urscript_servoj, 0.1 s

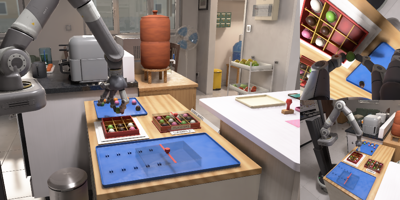R joints -15 32 -9 119 -6 34 -110, 524 48 85, 1 -5 -100, -29 96 -5, 27, tips 0 -25 176, 30 125 157, 0 25 177, -30 125 157. Torso joints 807. Base. Camera -8 -1214 535, 47 83 -29, 87 -50 -1
servoj([-0.2690, 0.5526, -0.1545, 2.0756, -0.0962, 0.5952, -1.9242])
rq_move(210)
set_thumb([0.000, -0.025, 0.176])
set_index([0.030, 0.125, 0.157])
set_middle([0.000, 0.025, 0.177])
set_ring([-0.030, 0.125, 0.157])
set_torso([0.807])
set_base([0.000, 0.000, 0.0000])

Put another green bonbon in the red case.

servoj([-0.1648, 0.5638, -0.1336, 2.0641, -0.1391, 0.5699, -2.1075])
rq_move(235)
set_thumb([0.000, -0.021, 0.175])
set_middle([0.000, 0.020, 0.176])
set_torso([0.809])
